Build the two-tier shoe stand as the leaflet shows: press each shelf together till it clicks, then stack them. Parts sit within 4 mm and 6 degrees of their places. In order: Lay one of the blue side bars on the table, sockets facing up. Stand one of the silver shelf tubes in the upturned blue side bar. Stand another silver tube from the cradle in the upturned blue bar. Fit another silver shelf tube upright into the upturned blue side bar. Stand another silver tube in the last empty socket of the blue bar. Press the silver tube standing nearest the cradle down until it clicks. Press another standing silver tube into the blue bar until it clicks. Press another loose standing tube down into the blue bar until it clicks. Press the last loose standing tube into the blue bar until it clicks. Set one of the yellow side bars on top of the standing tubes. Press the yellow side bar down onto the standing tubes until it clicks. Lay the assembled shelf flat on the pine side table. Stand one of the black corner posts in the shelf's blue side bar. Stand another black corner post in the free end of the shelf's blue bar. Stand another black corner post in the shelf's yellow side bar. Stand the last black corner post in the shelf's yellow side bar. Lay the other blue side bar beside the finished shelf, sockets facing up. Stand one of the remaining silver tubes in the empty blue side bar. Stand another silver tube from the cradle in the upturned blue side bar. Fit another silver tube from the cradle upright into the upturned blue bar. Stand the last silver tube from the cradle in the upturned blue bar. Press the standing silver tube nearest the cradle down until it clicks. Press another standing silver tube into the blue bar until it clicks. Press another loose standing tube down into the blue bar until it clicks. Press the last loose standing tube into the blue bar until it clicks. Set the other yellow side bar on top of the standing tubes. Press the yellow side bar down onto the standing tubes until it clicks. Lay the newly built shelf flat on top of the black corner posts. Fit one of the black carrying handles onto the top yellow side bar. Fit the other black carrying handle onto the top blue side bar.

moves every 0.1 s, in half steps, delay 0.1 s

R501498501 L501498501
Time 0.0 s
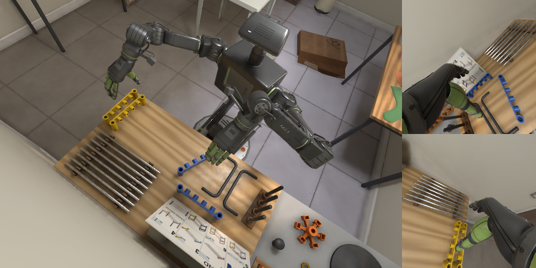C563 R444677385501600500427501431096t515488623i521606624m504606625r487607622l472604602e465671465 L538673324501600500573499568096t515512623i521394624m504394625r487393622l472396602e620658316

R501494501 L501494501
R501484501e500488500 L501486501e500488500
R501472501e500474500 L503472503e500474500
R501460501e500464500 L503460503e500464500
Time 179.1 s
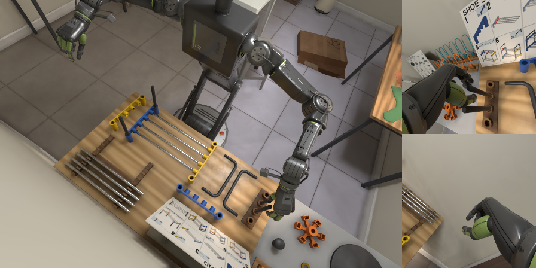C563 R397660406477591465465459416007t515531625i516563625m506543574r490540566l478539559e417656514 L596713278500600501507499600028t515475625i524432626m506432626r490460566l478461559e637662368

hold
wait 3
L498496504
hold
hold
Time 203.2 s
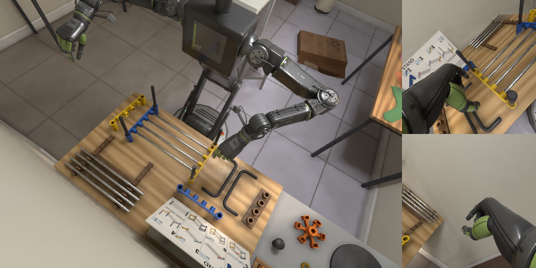C563 R396661406477591465465459416007t515531625i516563625m506543574r490540566l478539559e417656514 L548710334493599510577499564048t515496624i515410625m506456574r490460565l478461559e641657372

L504520463504462507500
L504520463504464507500
L504518463503464509500
L504518463501462510500
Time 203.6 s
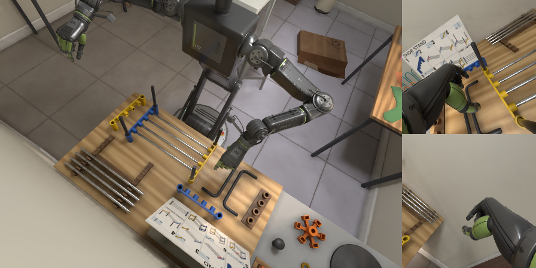C563 R396661406477591465465459416007t515531625i516563625m506543574r490540566l478539559e417656514 L548714325485598509556500583050t515497624i515409625m506456574r490460566l478461559e640663371

L504520463501462510500
L504520463501462510500
L503520465501464510500
L504520466500464511500
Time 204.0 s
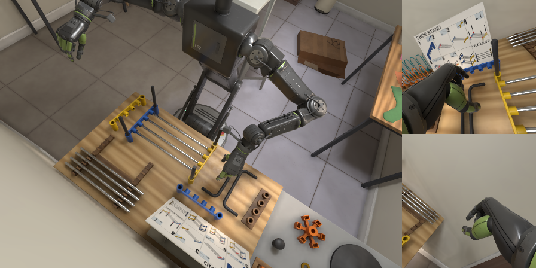C563 R396661406477591465465459416007t515531625i516563625m506543574r490540566l478539559e417656514 L548719317476597505530502595050t515497624i515409625m506456574r490460566l478461559e637671371

L505520468498464513500
L505520468498464513500
L505520468498464513500
L505520468497464511500
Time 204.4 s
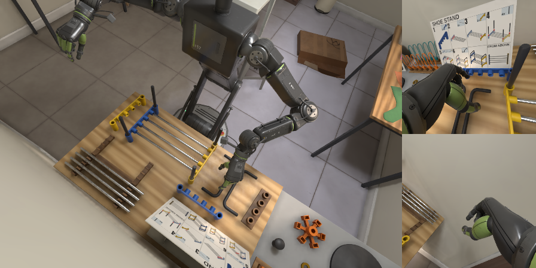C563 R396661406477591465465459416007t515531625i516563625m506543574r490540566l478539559e417656514 L549724309466594497503504600050t515497624i515409625m506456574r490460566l478461559e633680372

L505522468495464513500
L505520470495464515500
L505520470494466517500
L505520470492466515500
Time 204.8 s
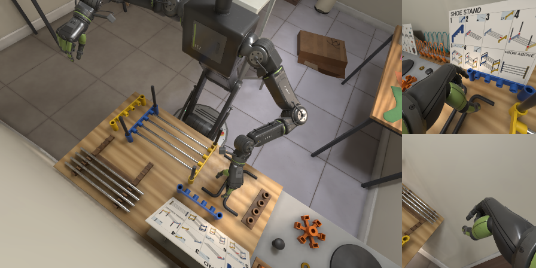C563 R396661406478591465465459416007t515531625i516563625m506543574r490540566l478539559e417656514 L549728301459590484475505597050t515497624i515409625m506456574r490460566l478461559e628690374

L505520470491466517500
L504520472491466517500
L505520473490468518500
L505520473488468519500
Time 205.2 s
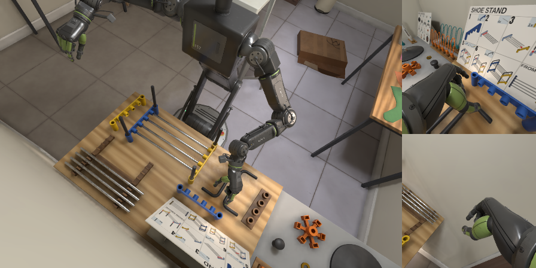C563 R396661406477591465465459416007t515531625i516563625m506543574r490540566l478539559e417656514 L550733293454583468451506587050t515497624i515409625m506456574r490460566l478461559e621700377

L504520475488470519500
L504520475488470519500
L504518475485470519500
L502518479487472518500
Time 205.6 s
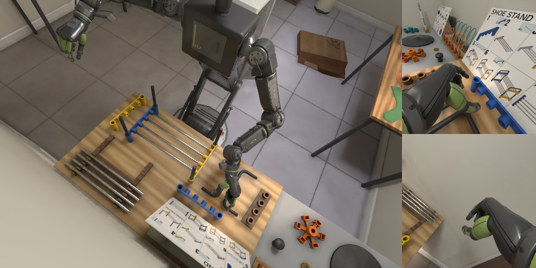C563 R396661406478591465465459416007t515531625i516563625m506543574r490540566l478539559e417656514 L551737286452573450431504572050t515497624i515409625m506456574r490460566l478461559e612709381

L502512482490478515500
L502508487491484511500
hold
L503500500
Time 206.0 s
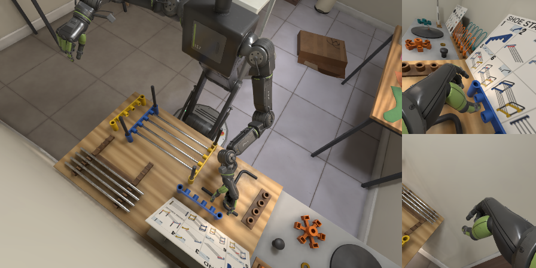C563 R396661406478591465465459416007t515531625i516563625m506543574r490540566l478539559e417656514 L551740282454562437420501559050t515497624i515409625m506456574r490460566l478461559e603714384

hold
hold
L496508496
L490516490501500501500
L486518485
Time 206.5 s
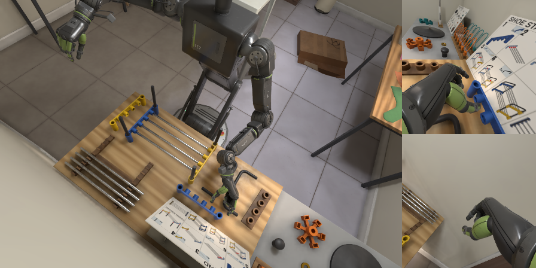C563 R396661406477591465465459416007t515531625i516563625m506543574r490540566l478539559e417656514 L551741281455562436419501559050t515497624i515409625m506456574r490460566l478461559e602714384

L489516483
L489514483
L491512487
L495506494
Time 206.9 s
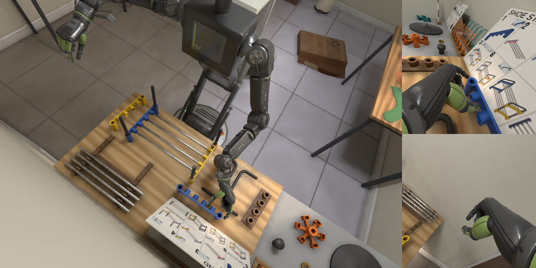C563 R396661406478591465465459416007t515531625i516563625m506543574r490540566l478539559e417656514 L548745277454562436419500559050t515497624i515409625m506456574r490460566l478461559e597715382

hold
hold
Lt500493500i500507500
L503500500t500487500i500513500
Lt500487500i500512500
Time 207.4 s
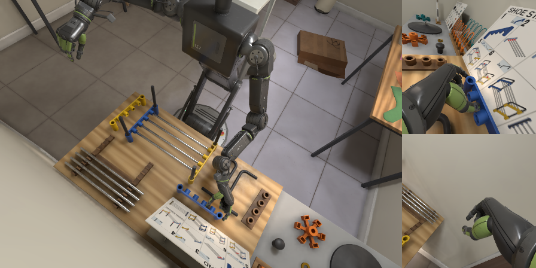C563 R396661406478591465465459416007t515531625i516563625m506543574r490540566l478539559e417656514 L547746276454562436419500559047t515496624i515411625m506456574r490460566l478461559e596715381

Lt500494500i500506500
Lt501484499i501516499m500500497r500500497l501500498
Lt502474497i502525497
Li502525497m500500497r500500497l501500497
Lt502472496i502527496m500500497r500500497
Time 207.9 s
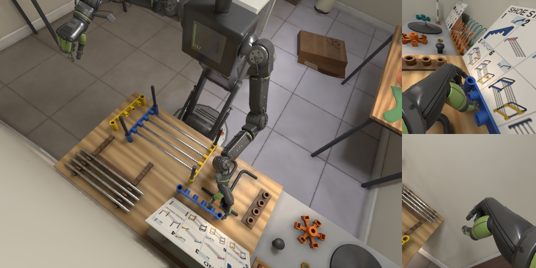C563 R396661406478591465465459416007t515531625i516563625m506543574r490540566l478539559e417656514 L547746276454562436419501559040t515491624i515416625m506456571r490460563l479461557e596715381

Lm501500497l500500498
Lm501500497r500500497l500500498
hold
Lm500500497r499500498l501501499
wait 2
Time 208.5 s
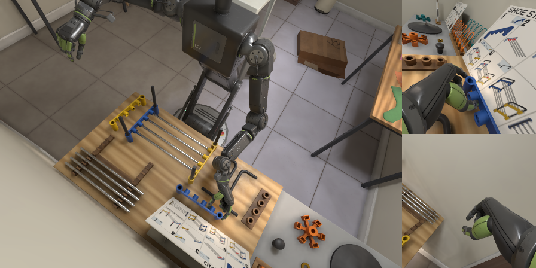C563 R396661406478591465465459416007t515531625i516563625m506543574r490540566l478539559e417656514 L547746276454562436419501559039t514490624i515417625m507456566r490460559l479461554e596715381

Lr500499499
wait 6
L503480500e507494493
L503458500e512490489
L501432499e515488486
